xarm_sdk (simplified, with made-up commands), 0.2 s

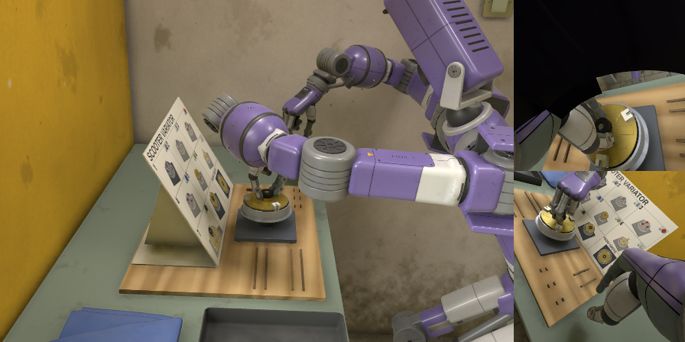R 472 -271 149, 1 1 -100, 82 57 1, 14, tips 15 26 125, 15 67 125, 6 43 75, -10 40 66. L 533 -17 108, 1 -1 -100, 83 55 0, 24, tips 21 -27 124, 23 -68 125, 5 -65 125, -10 -43 56. Base. Camera 441 1114 657, 9 -91 -40, -99 -11 2
right.set_servo_cartesian([471.6, -271.5, 148.7, 179.5, 0.0, 125.0])
right.set_gripper_position(124)
right.move_thumb(14.7, 26.2, 124.7)
right.move_index(15.2, 66.9, 125.2)
right.move_middle(6.4, 43.5, 74.5)
right.move_ring(-10.0, 40.1, 65.7)
left.set_servo_cartesian([532.9, -16.6, 108.0, 179.9, 1.0, 123.5])
left.set_gripper_position(213)
left.move_thumb(21.0, -27.4, 124.2)
left.move_index(22.8, -68.2, 125.4)
left.move_middle(4.6, -64.6, 124.5)
left.move_ring(-10.5, -42.7, 55.6)
base.move(0.0, 0.0, 0.0)

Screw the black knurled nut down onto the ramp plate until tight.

right.set_servo_cartesian([471.8, -271.3, 148.7, 179.5, 0.0, 125.0])
right.move_thumb(14.5, 26.1, 124.7)
right.move_index(15.0, 66.9, 126.0)
right.move_middle(6.3, 43.5, 73.8)
right.move_ring(-10.0, 40.1, 65.8)
left.set_servo_cartesian([531.3, -15.4, 106.2, 179.9, 0.4, 123.1])
left.set_gripper_position(240)
left.move_thumb(20.1, -26.2, 124.2)
left.move_index(22.8, -69.3, 125.4)
left.move_middle(4.6, -66.6, 124.5)
left.move_ring(-10.4, -42.2, 56.3)
